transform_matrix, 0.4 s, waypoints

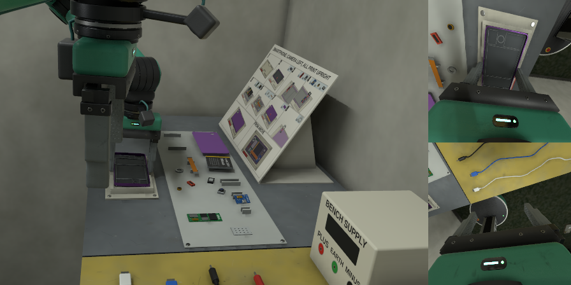R 437 -245 263, 0 0 -100, 0 -100 0, 110. L 427 247 29, -4 1 -100, -99 -13 4, 75. Base. Camera 496 -703 451, 11 93 -35, 99 -8 10
right matrix: 1.000 0.000 -0.002 0.437 0.000 -1.000 0.001 -0.245 -0.002 -0.001 -1.000 0.263; gripper: 0.110
left matrix: 0.128 -0.991 -0.044 0.427 -0.992 -0.129 0.010 0.247 -0.015 0.042 -0.999 0.029; gripper: 0.075
base: 0.000 0.000 0.000

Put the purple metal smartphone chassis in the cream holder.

right matrix: 1.000 0.000 -0.002 0.437 0.000 -1.000 0.002 -0.245 -0.002 -0.002 -1.000 0.263
left matrix: 0.130 -0.992 -0.006 0.427 -0.992 -0.130 -0.008 0.247 0.007 0.007 -1.000 0.026; gripper: 0.070
